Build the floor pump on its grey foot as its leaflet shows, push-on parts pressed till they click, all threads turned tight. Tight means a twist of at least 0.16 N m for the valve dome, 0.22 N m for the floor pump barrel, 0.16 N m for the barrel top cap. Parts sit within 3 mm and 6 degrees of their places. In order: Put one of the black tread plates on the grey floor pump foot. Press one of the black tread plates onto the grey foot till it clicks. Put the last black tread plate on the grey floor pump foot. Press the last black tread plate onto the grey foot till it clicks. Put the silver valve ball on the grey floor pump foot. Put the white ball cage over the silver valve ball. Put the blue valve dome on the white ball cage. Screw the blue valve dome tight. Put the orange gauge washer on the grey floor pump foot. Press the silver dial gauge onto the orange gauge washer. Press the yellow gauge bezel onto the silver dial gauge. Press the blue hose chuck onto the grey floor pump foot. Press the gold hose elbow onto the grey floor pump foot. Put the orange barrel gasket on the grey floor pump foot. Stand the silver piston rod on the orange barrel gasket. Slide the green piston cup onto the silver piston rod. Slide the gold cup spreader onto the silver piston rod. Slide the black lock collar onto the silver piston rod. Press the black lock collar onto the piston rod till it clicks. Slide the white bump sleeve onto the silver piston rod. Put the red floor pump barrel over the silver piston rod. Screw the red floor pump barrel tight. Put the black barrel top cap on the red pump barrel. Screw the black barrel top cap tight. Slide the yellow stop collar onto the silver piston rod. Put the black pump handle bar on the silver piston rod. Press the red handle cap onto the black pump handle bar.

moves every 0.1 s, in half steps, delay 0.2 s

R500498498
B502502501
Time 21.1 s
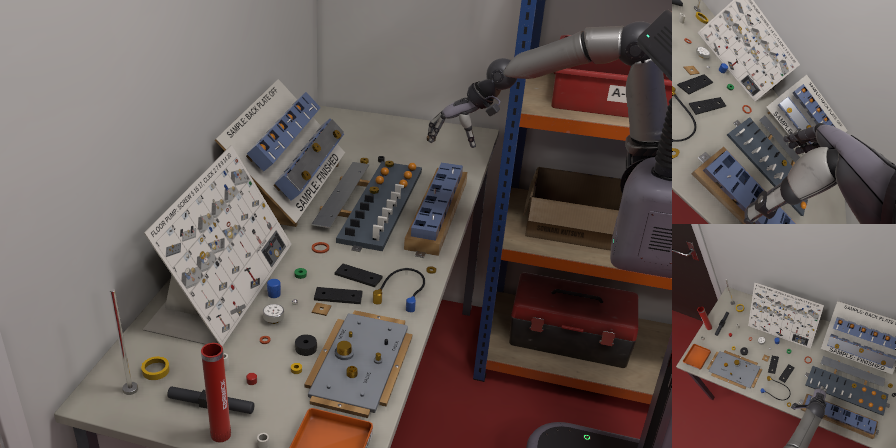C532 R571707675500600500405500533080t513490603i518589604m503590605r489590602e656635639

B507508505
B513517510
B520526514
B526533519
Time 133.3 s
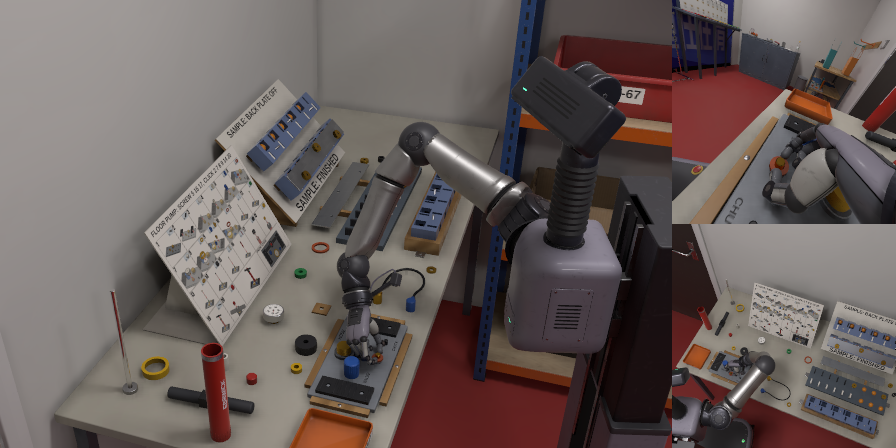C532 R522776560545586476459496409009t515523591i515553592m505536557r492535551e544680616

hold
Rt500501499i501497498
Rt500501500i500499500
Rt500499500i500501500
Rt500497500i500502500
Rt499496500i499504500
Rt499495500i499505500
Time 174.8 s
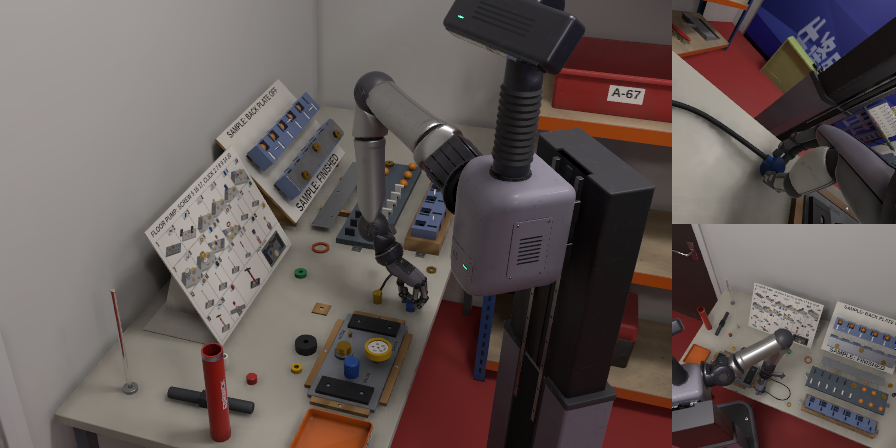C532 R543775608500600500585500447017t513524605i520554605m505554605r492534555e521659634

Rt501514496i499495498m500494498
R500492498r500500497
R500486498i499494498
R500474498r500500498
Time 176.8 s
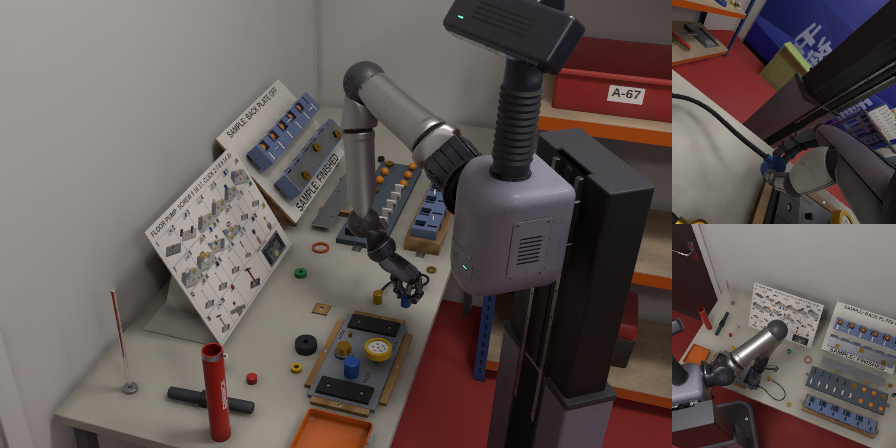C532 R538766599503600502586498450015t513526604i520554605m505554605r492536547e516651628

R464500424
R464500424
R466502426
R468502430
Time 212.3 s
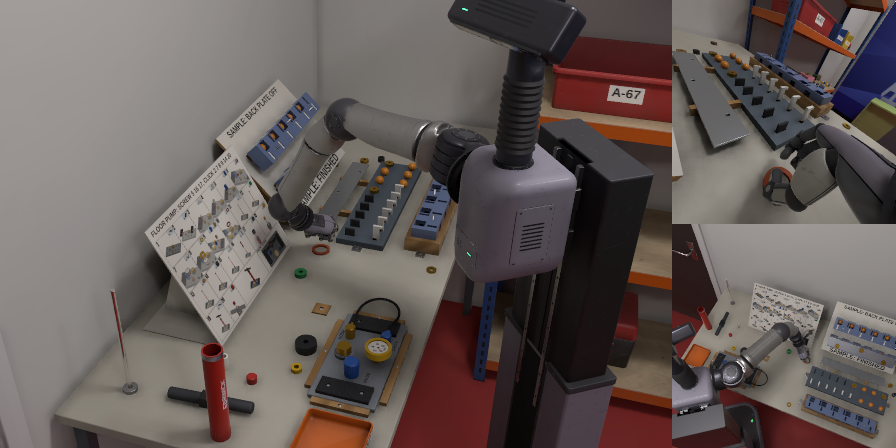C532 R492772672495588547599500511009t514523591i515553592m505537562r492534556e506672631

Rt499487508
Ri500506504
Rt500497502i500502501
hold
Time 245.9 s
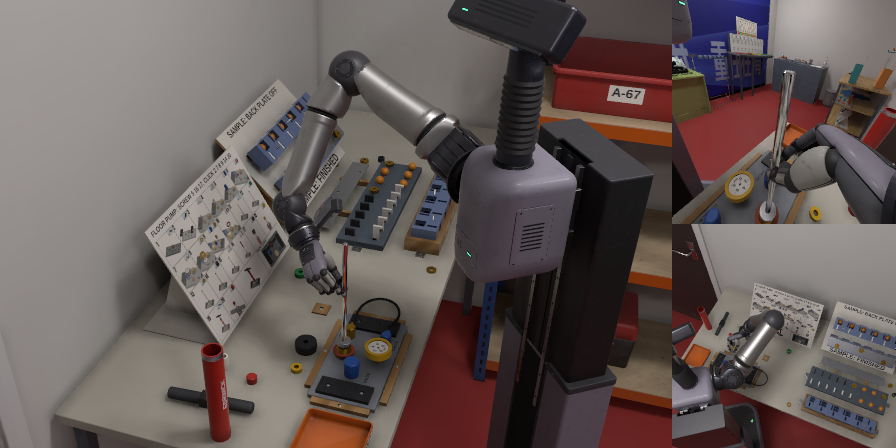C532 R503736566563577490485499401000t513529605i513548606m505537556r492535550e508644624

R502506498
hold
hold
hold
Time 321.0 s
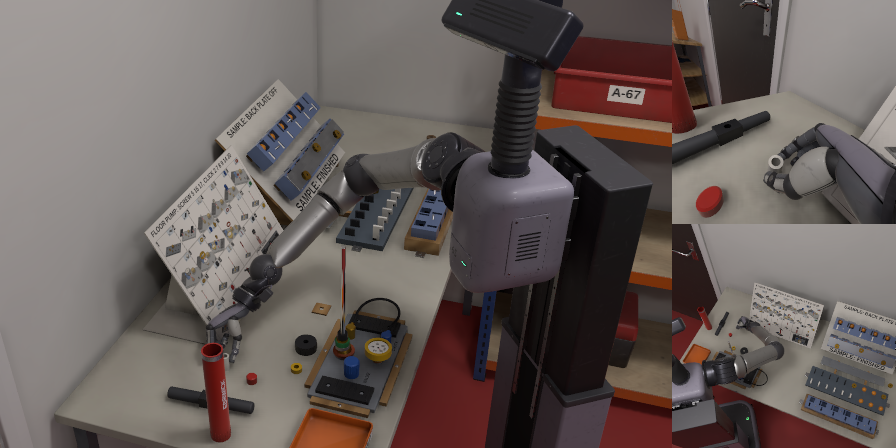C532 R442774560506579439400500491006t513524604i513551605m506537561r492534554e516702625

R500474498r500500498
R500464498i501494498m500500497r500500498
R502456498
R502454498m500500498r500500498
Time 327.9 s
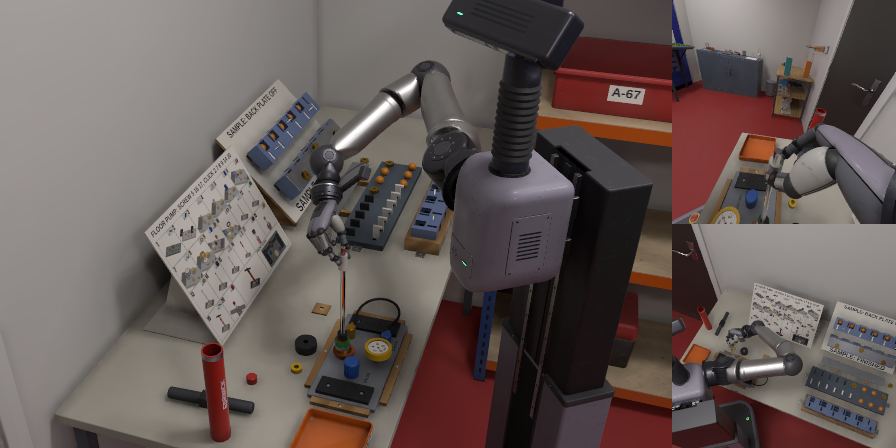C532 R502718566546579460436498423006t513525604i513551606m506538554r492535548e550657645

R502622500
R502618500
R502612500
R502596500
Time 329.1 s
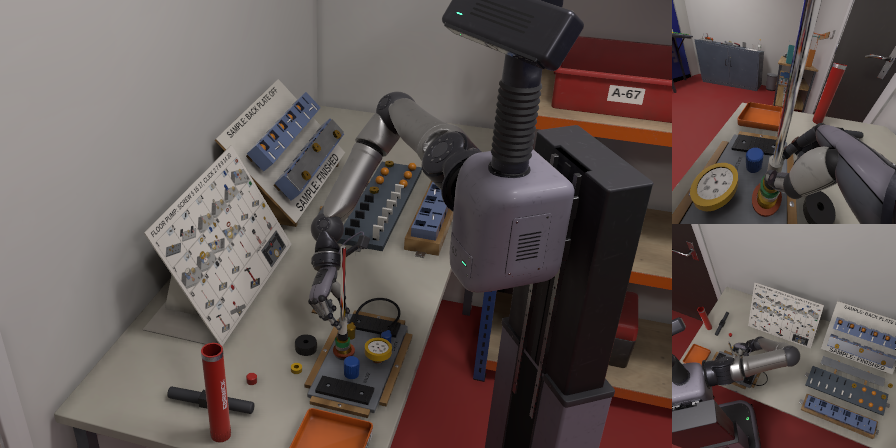C532 R503756567546579460436498423006t513526604i513551606m506538554r492535548e534674643

hold
Rt501503499i501497499
Rt500499500i500499500
Rt500499500i500502500
Rt499497500i499503500
Rt500496500i500504500
Rt500492500i500509500m500500502r500499502
Rt500495500m500498503r500499504
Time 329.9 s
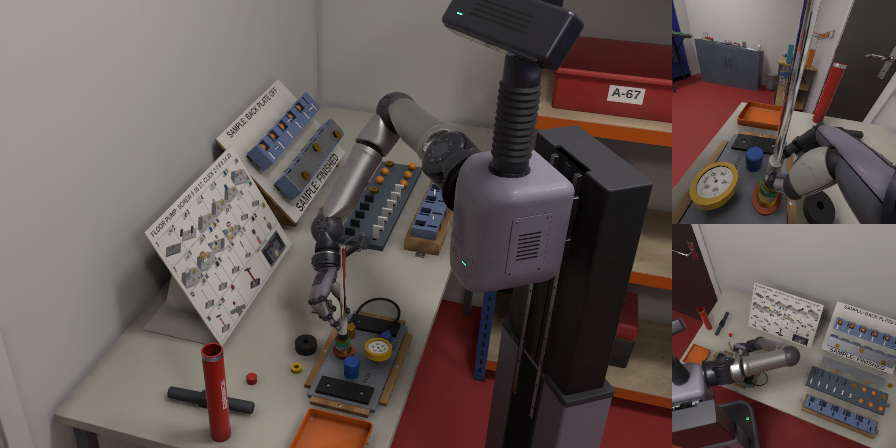C532 R503756567546579460436499423008t513524604i513553606m506538554r492535548e534674643

Rm500500505r500499505
Rm500500505r500500504
Rm499500505r500500503
R496494504
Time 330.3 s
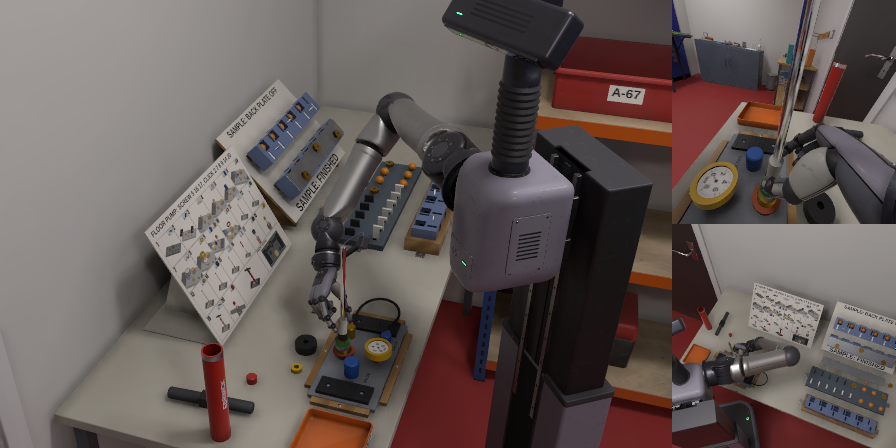C532 R503756567546579460436499423018t513518604i513562606m506536557r492534552e534674643

R483486513m500500502
R469476518498502500500r500500501
R453470521496504498500
R447470517494504496500
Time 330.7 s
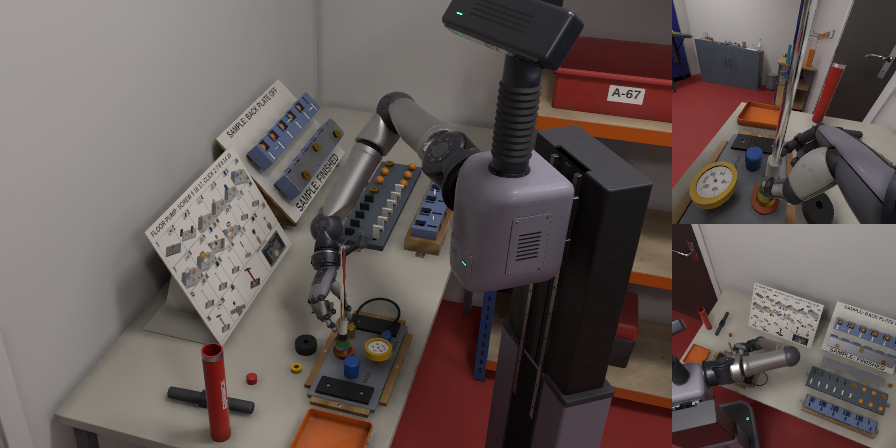C532 R502756567546579460436499423019t513517604i513562606m505536562r492534555e534674643

R449474511492504496500
R460480504494504496500
hold
R488492499
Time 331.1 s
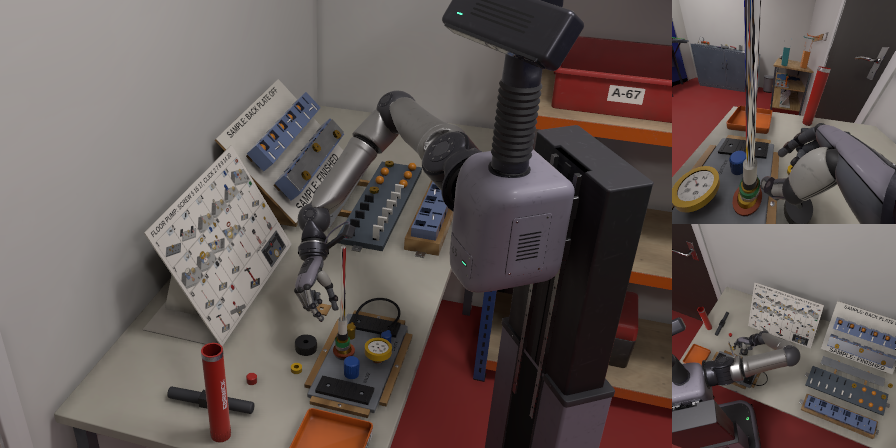C532 R495752570547578458435498424019t513517604i513562606m505537562r492534555e534674643

hold
hold
hold
R500500498
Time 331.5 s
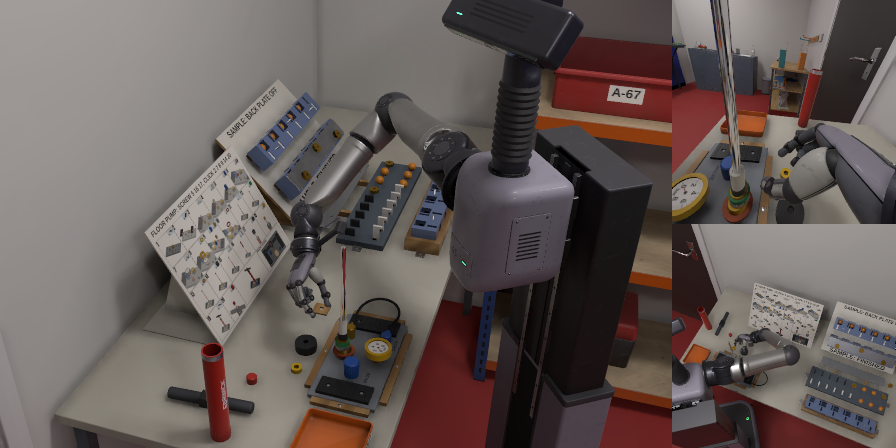C532 R491750571547576456434497425019t513517604i513562606m505537562r492534555e533674642

Rt500497501i500503501m500500504r500500501
Rt500489502i501512501m499501518r499499511
Rt500479500i503519500m498519535r499506532
Rt500477498i504520498m498546537r498537544
Rt500483497i504515497m499545523r499552534
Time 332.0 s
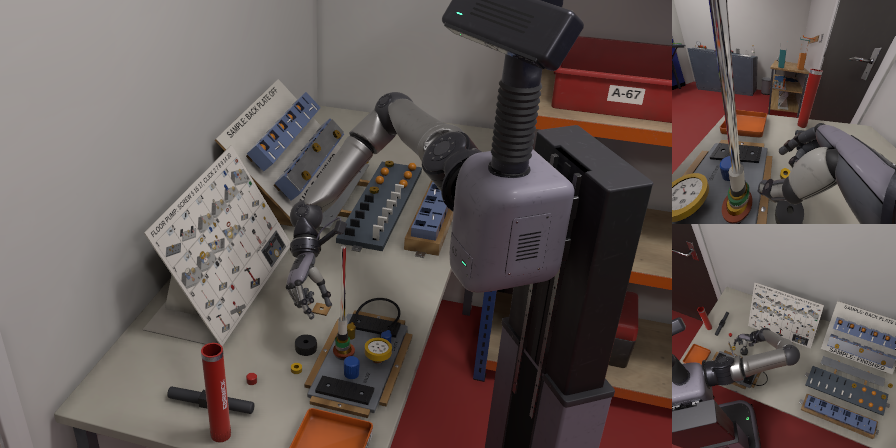C532 R491750571547576456434497425030t513510606i513570607m505536574r491532563e533674642

Rm500534507r499544514
Rm500516500r499524501
Rr500511498
R498498496498500500500t500507502i500495502m500496500r500500499
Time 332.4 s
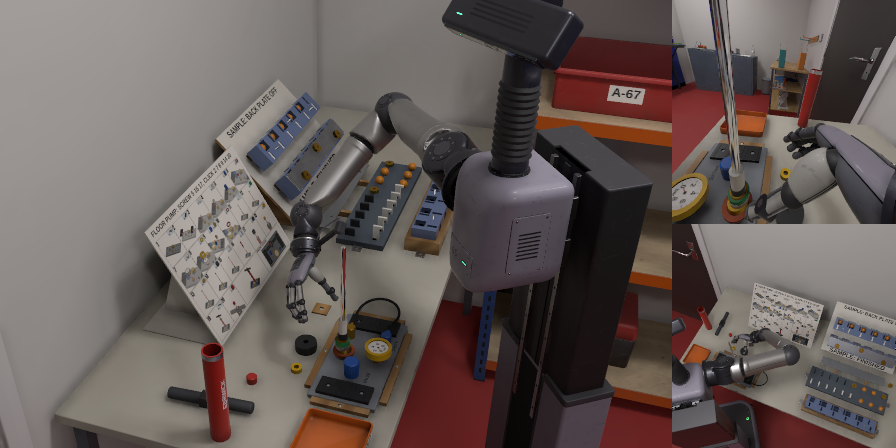C532 R491750571547576456434497425080t513491603i518588604m503585606r490582604e533674642

R483498485492504496500t500511502i500490502m500488500r500491499
R462498470485510489500i500492501m500488500r500489500
R436498454477516483500m500495500r500496500
R417498441471520478500t500503500i500498500m500497500r500497500e442556467
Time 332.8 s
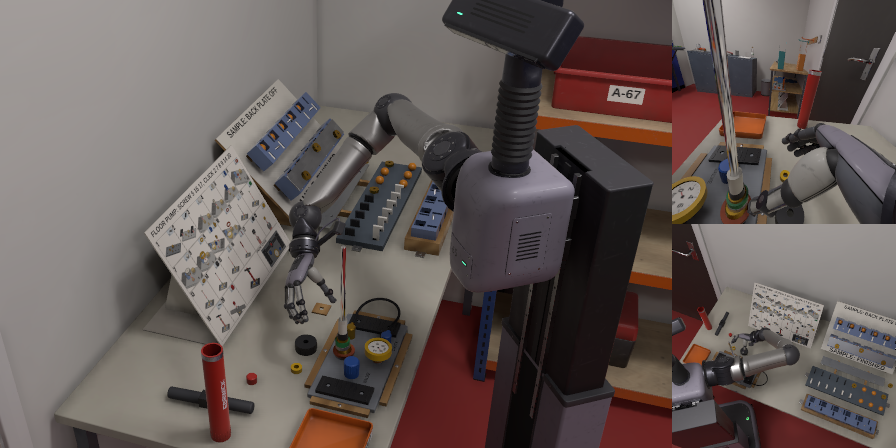C532 R490750570548575453433496426070t512498605i518581606m503580605r490581602e532675642

R406498433467522476500t500502500i500496500e434566456
R402498428465524474500i500499500e439572451
R402498426463526474500i500500499
R402498424463526474500t500501500i500501500m500499500
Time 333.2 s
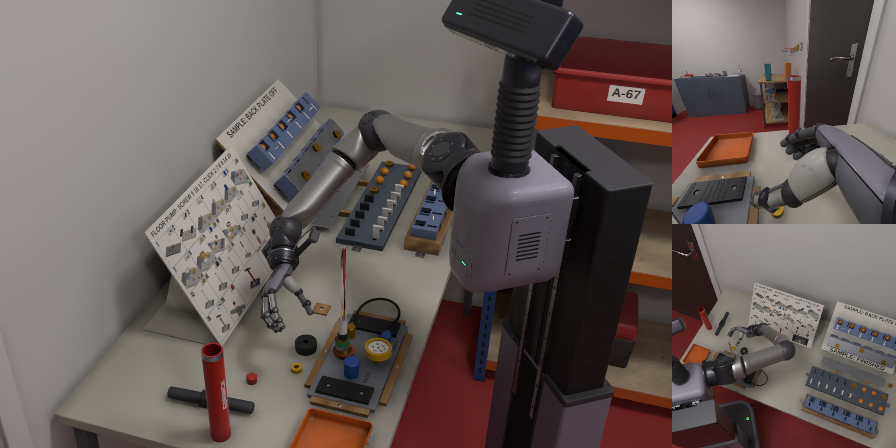C532 R477749560550560438425494434062t512502605i518577606m503576605r490577602e524682638

R402498424464526472500t500506500i500497500m500498500
R402498424464526472500t500499500i500499500m500499500
R402498424463526474500t500503500i500496500m500499500
R404498425463526474500t500498500i500499500m500501500
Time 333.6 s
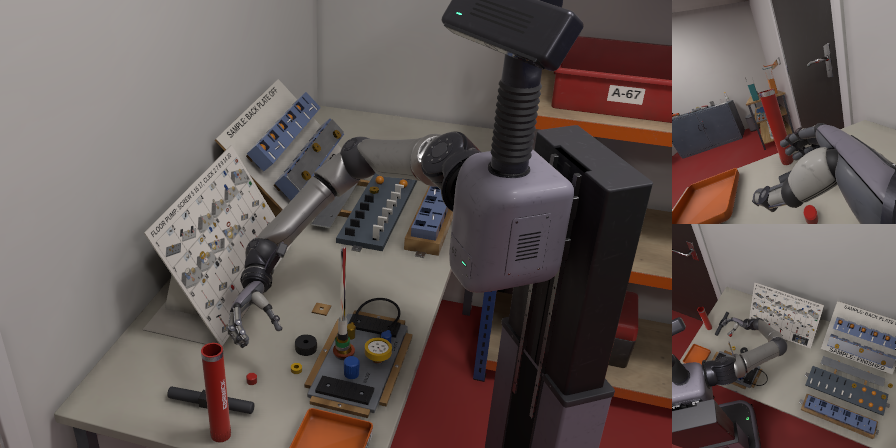C532 R463748550549541423417493444060t513504605i518577605m503575605r490577602e514694628

R408498425463526474500
R416500423465526474500i500501500
R444500425475520481500
R476498431
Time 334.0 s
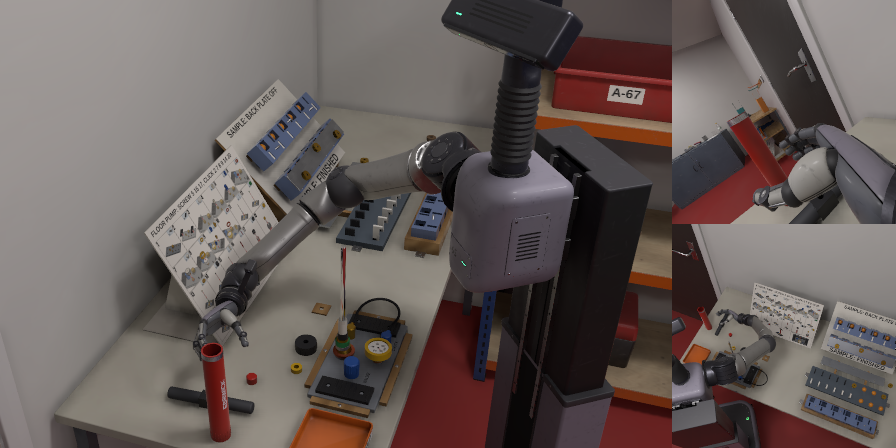C532 R445747536541514410409497459058t512504605i518575605m503575605r490576602e506704614

R497498448494506496500
R504498468
hold
hold
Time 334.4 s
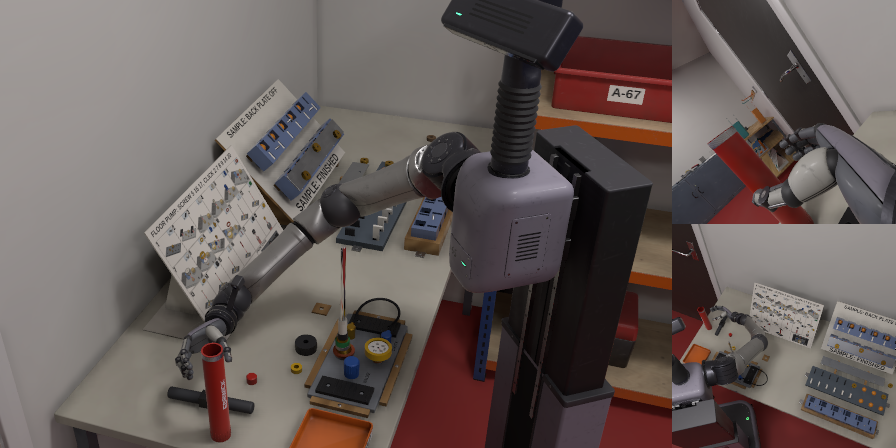C532 R440747526535504406406500465059t512503605i518575605m503575605r490576602e503709604

hold
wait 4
R504498500
hold
hold
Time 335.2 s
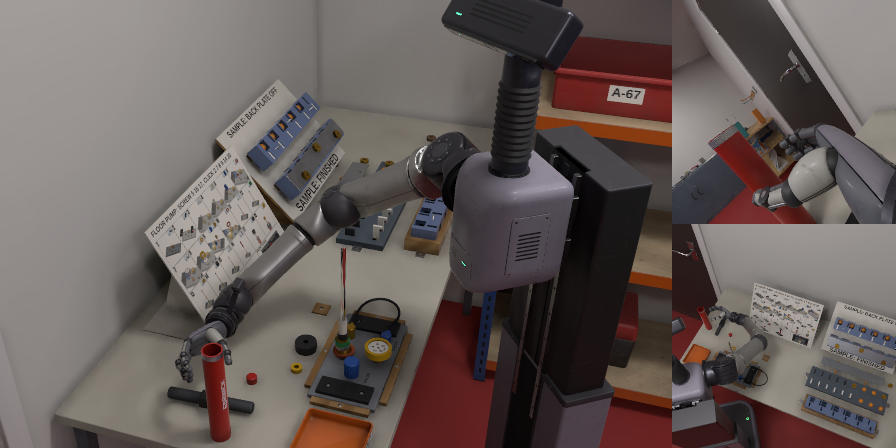C532 R441747525535504406406500465059t512503605i518575605m503575605r490576602e503709603

hold
hold
R507498484
R512498473
R516498461
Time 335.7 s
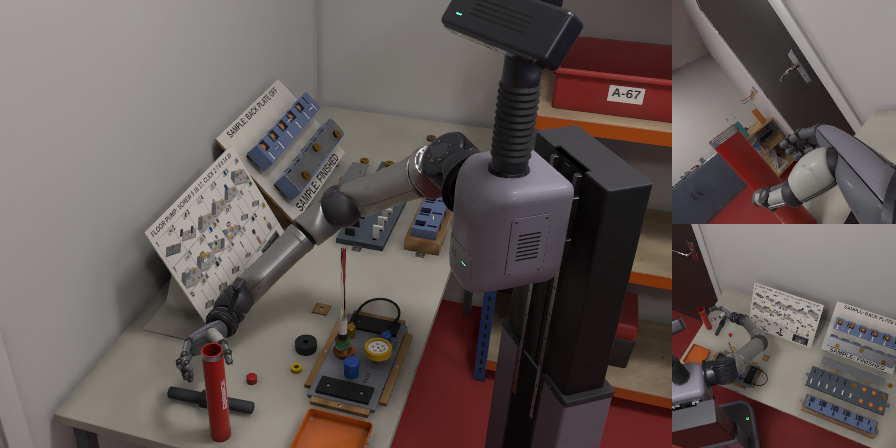C532 R441747525535504406406500465059t512503605i518575605m503575605r490576602e504709604

R516498457
R516498457
R514498461
R512498471
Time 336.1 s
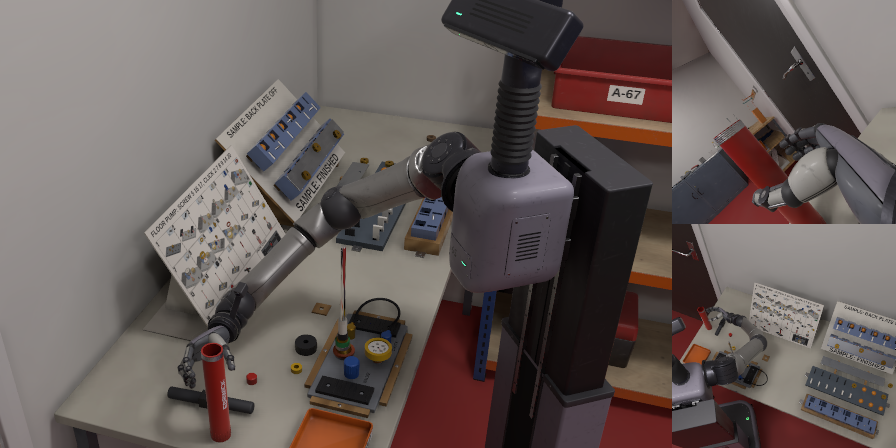C532 R443747520535504406406500465059t512503605i518575605m503575605r490576602e504710603

hold
R505498490
hold
hold
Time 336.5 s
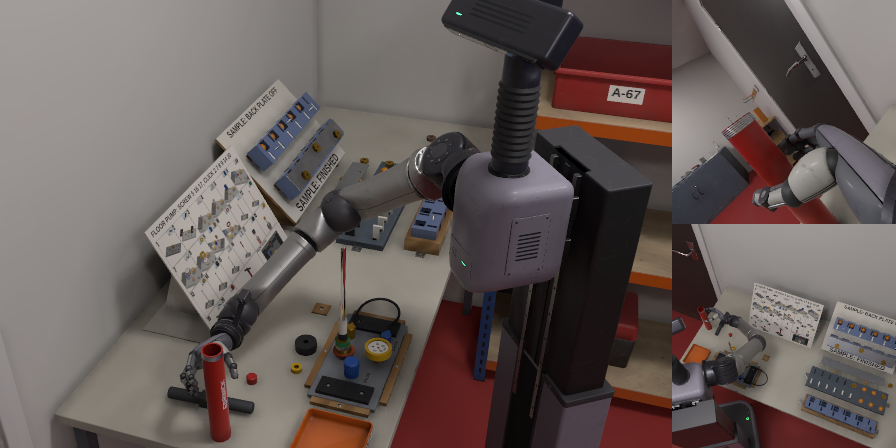C532 R444747515535504406406500465059t512503605i518575605m503575605r490576602e504711601

Rt500502500i500496500m500496500r500496500
Ri500495500m500495500
Rt500503500m500495500r500495500
Ri500495500m500495500r500495500
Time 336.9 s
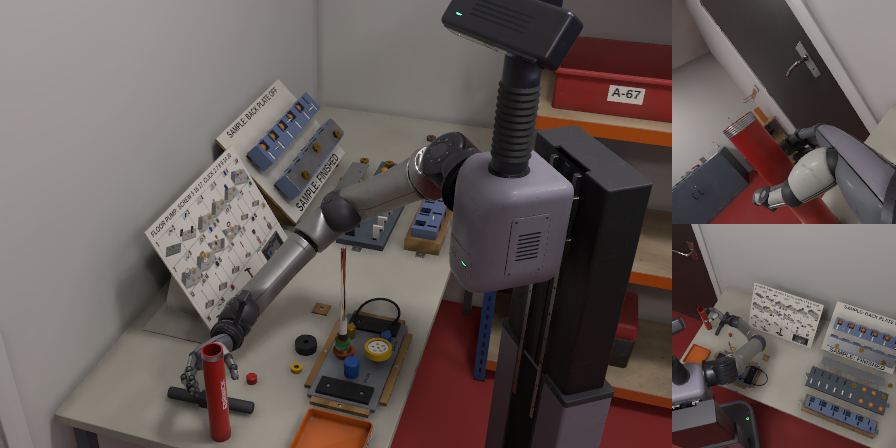C532 R444747515535504406406500465057t512504605i518573605m503573605r490574602e503711601

Rt500502500i500495500m500495500r500495500
Rt500503500i500495500m500495500r500495500
Ri500495500m500495500r500495500
Rt500503500i500495500m500495500r500495500
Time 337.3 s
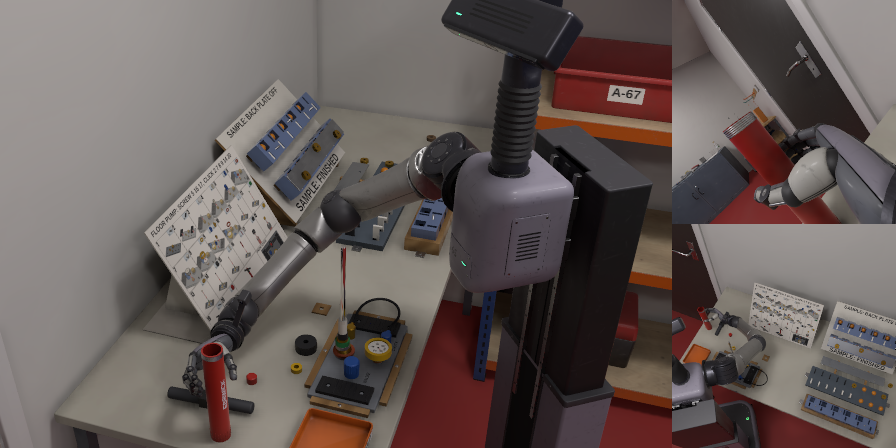C532 R444747515535504406406500465048t513506605i518567605m503567605r490568602e503711601

Rt500503500i500495500m500495500r500495500
Rt500504500i500495500m500495500r500495500
Rt500504500i500495500m500494500r500495500
Rt500505500i500495500m500494500r500495500
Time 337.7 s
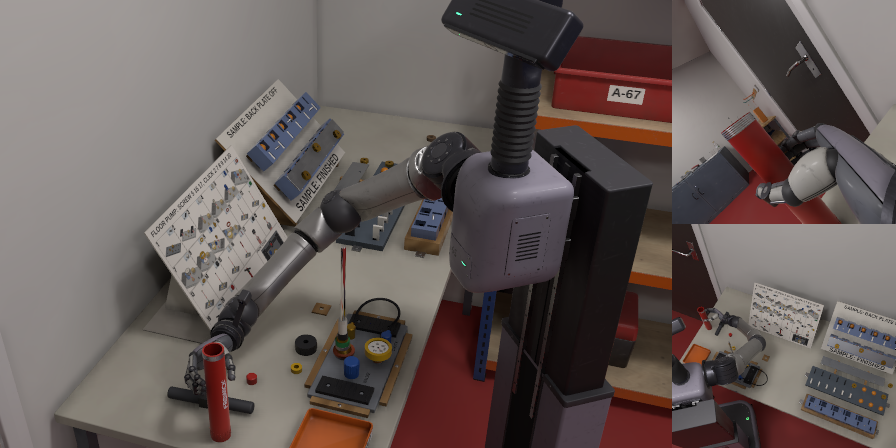C532 R444747515535504406406500465040t513509605i518562605m503562605r490563602e503711601

Rt500501500i500494500m500500499r500495500
Rt500505499i500498499m500499499r500498500
Rt501510499i500497499m500498499
Ri500498499r500498499
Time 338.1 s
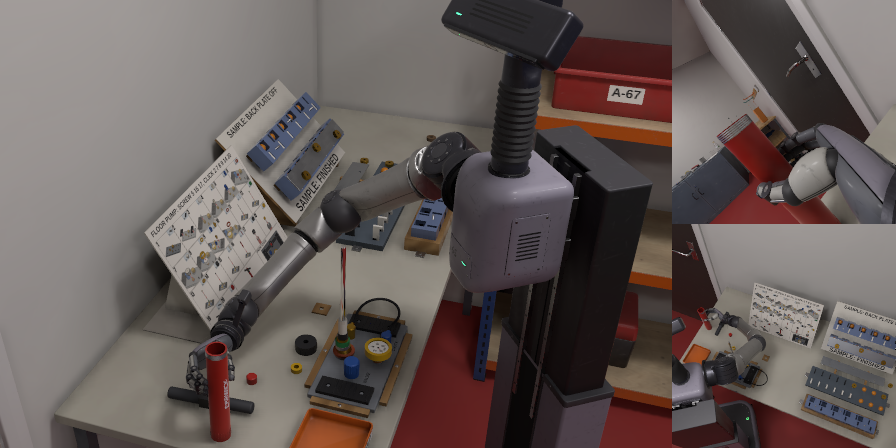C532 R444747515535504406406500465035t512510605i518557606m503558605r490558603e503711601

Rt501510499i500496499m500496499r500498499
R502494498
R502486498
R502474500r500499500
R502462500
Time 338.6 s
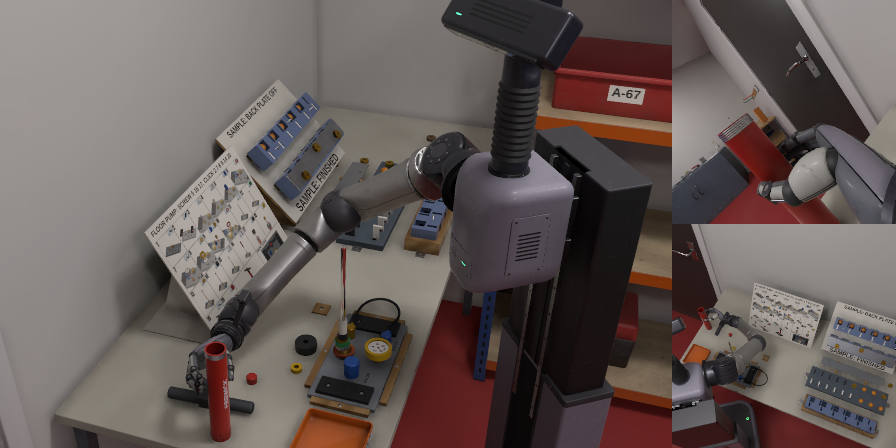C532 R444747515535504406406500465033t513512605i518557605m503558605r490558602e503711601

R502454498
R502452498
R502462498e503490516
R502474500e503496510
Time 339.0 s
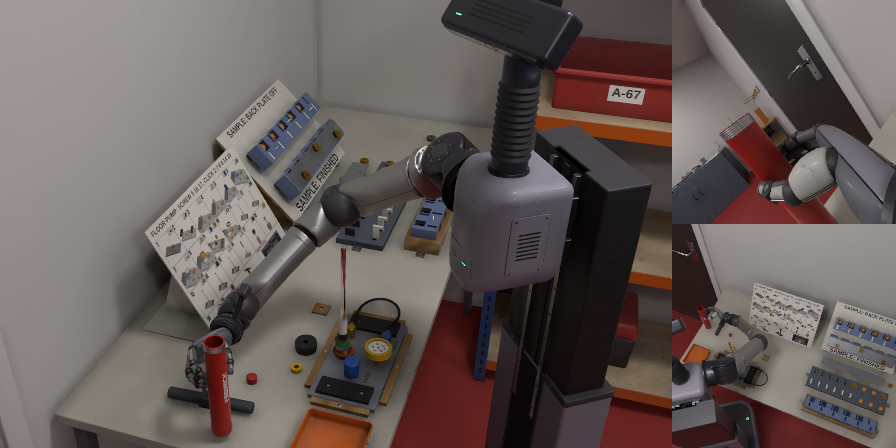C532 R444742515535504406406500465033t513512605i518557605m503558605r490559603e503708604

Re502500504
hold
hold
hold
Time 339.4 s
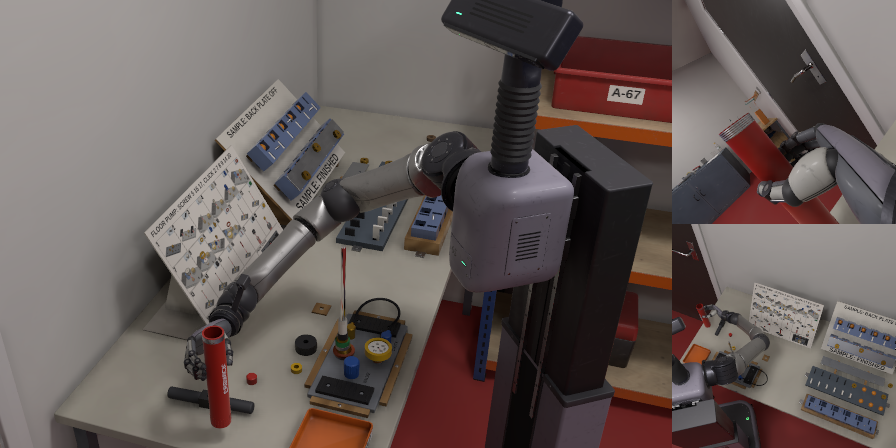C532 R444737515535504406406500465033t513512605i518557605m503558605r490558603e504707606

R502482498
R502466498
R502454498
R502454498
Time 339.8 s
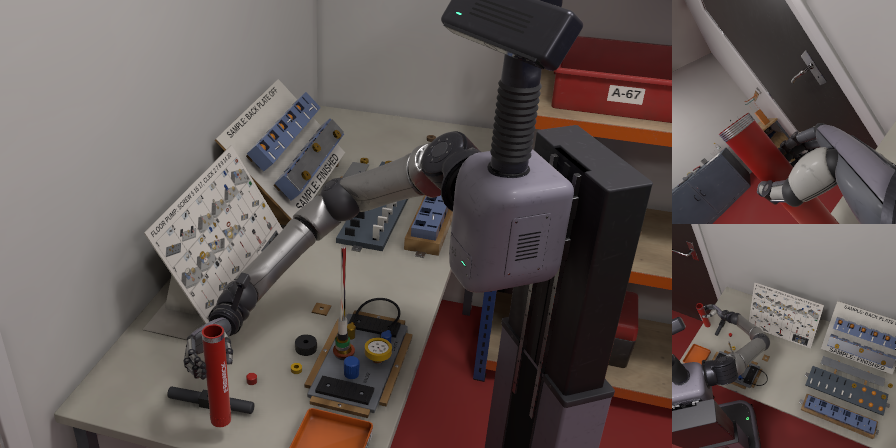C532 R444736515535504406406500465033t513512605i518557605m503558605r490558603e504707606

R504466498
hold
R502490498t499509499r500498499
hold
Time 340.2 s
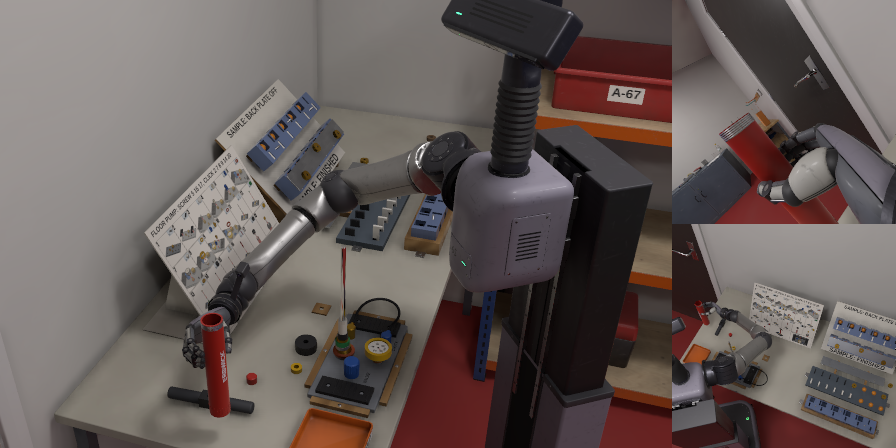C532 R444730515534504406406500465033t513512605i518557605m503558605r490558603e503704609

hold
hold
hold
B492497500
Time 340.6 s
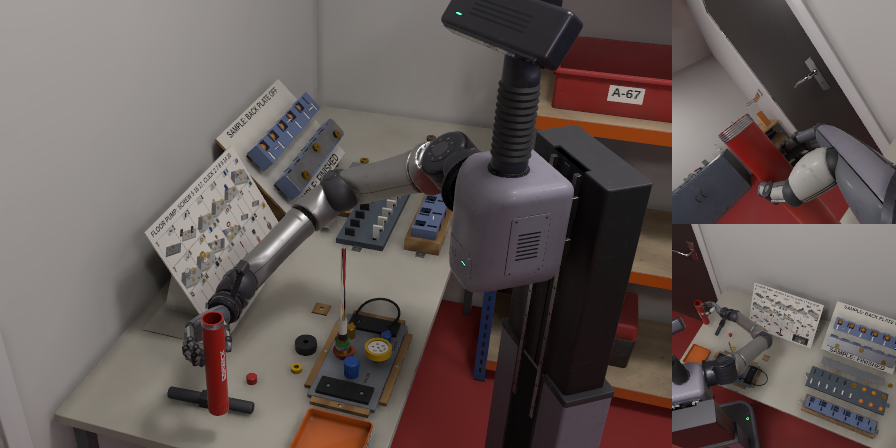C532 R444729515535504406406500465033t512512605i518557605m503558605r489558602e503703610

B479493500
B464489500
B454485500
Rt501509499r500499500 B448483500
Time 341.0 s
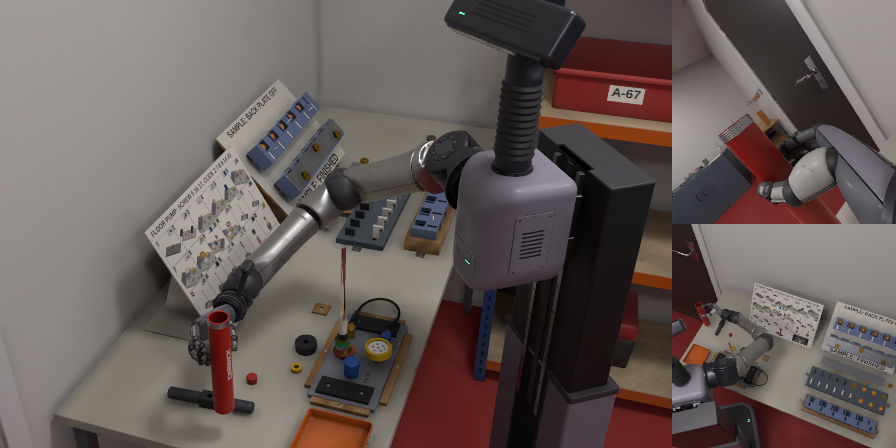C532 R449730518535504406406500465033t512512605i518557605m503558605r489558602e507703612

B447482500
B452484500
B461487500
B473491500
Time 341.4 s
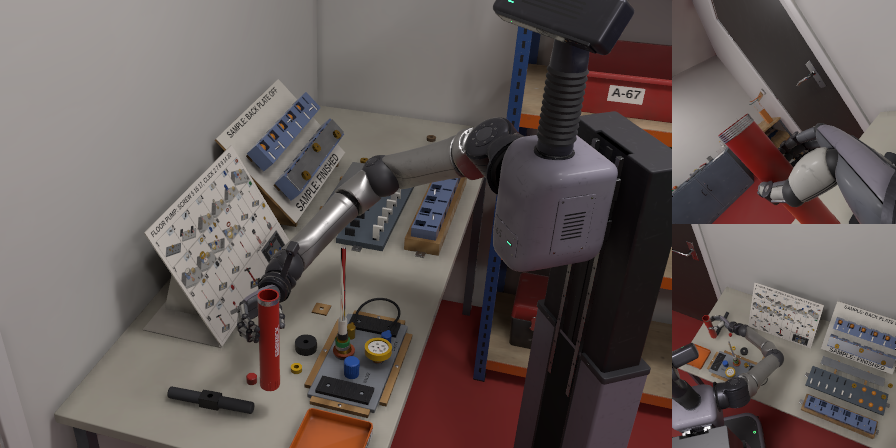C532 R470729532535504406406500465033t512512605i518557605m503558605r489559602e526703625

B487496500
hold
hold
hold
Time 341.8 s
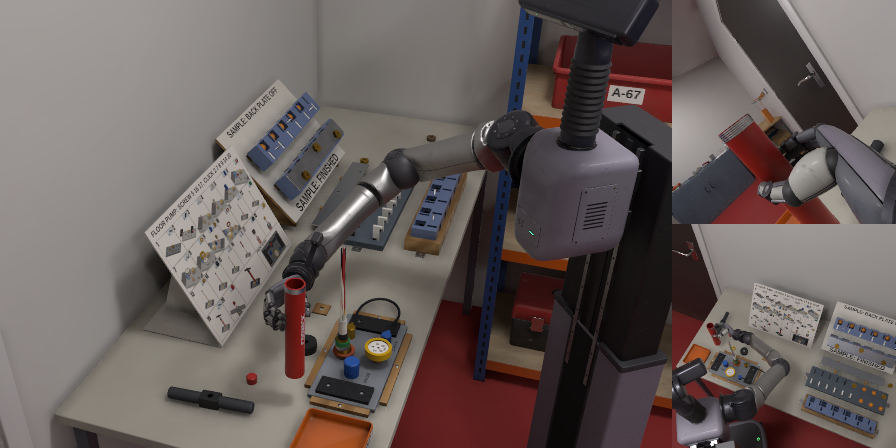C532 R479729538535504406406499465033t512512605i518557605m503558605r489559602e536703632

hold
hold
hold
hold
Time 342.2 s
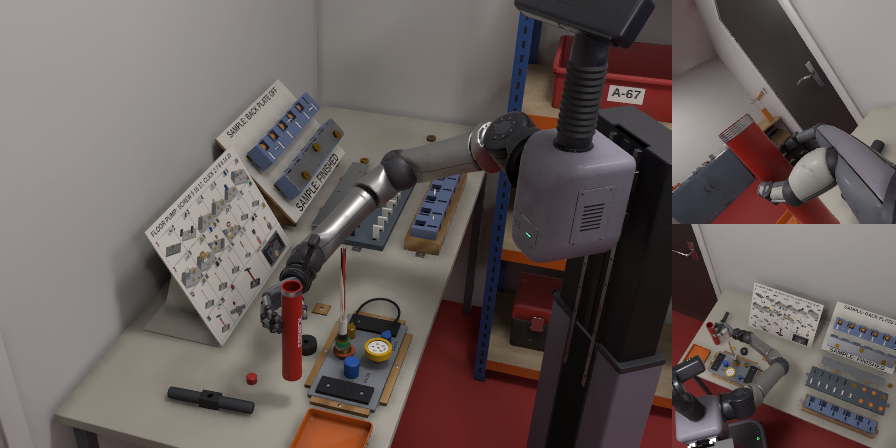C532 R478729537535504406406500465033t512512605i518557605m503558605r489559602e536703632

R506474504500494500500
R511446511500490500500
R517418519500484500500t502509499i499496499
R521400521502480500500
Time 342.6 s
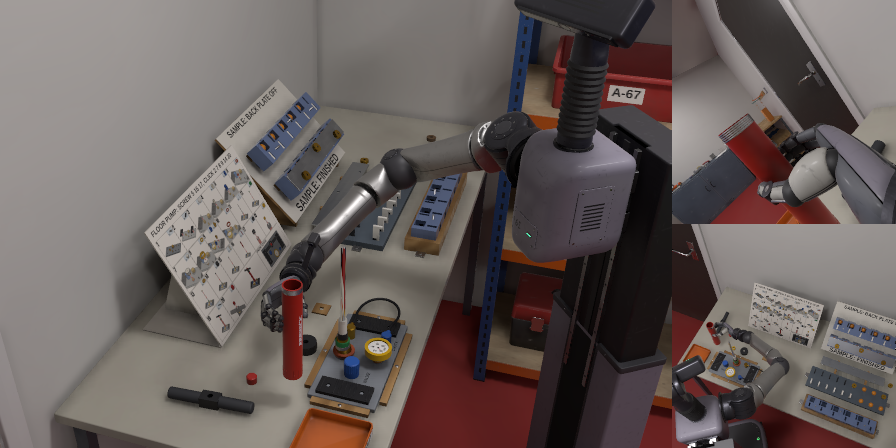C532 R478728538536504407407500464033t512512605i518557605m503558605r489559602e536703632

R521390523502478500500
R523384525502476500500
R523384525502476500500
R525384527502476500500
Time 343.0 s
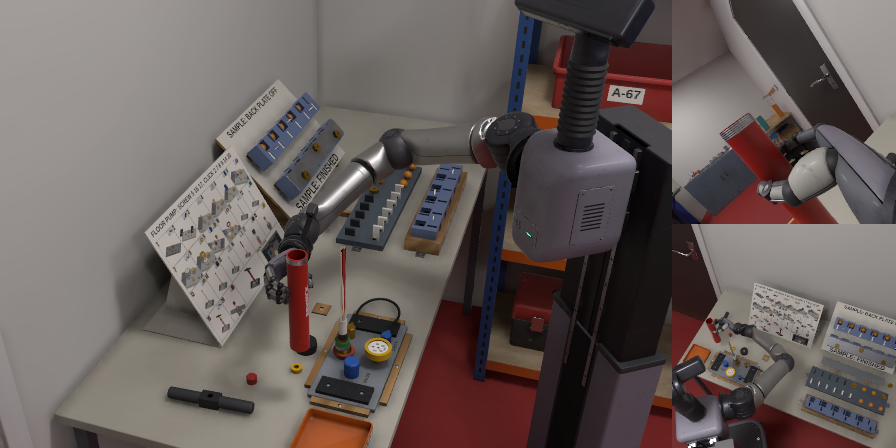C532 R481713541545504411411500455033t513512605i517558605m503558605r489558602e535693637

R528386532500476500500
R534390538500474500500
R541396546500474500500
R547402553502474500500
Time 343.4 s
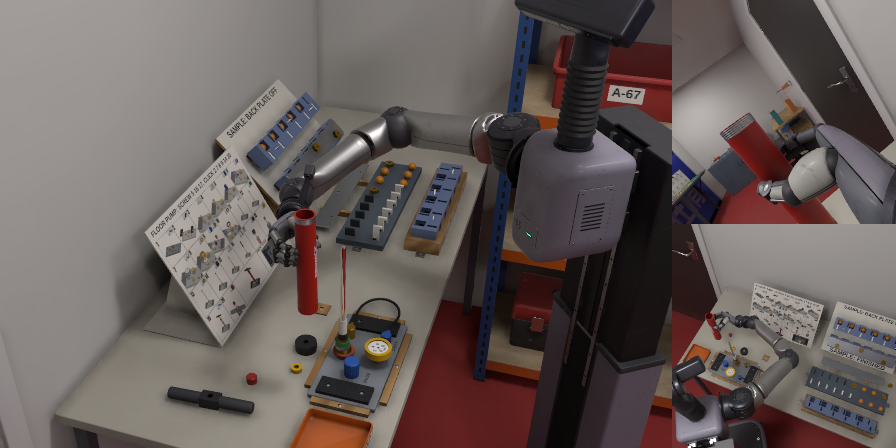C532 R485695546557505418418500443033t513512605i517558605m503558605r489558602e535682642

R553410561502476500500e534472538
R558418565502476500500t499509499r501498499e538474540
R560424567502476500500e540480538
R560434565500476500500
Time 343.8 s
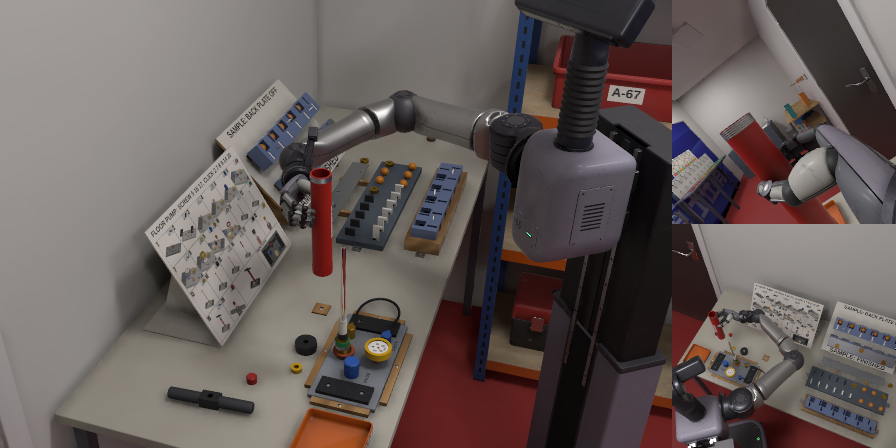C532 R493679555567505426426501433033t513512605i517558605m503558605r489558602e539675647

R547466553500482500500m500496499r500499500
R532500534500486500500
R517514517
R510514507
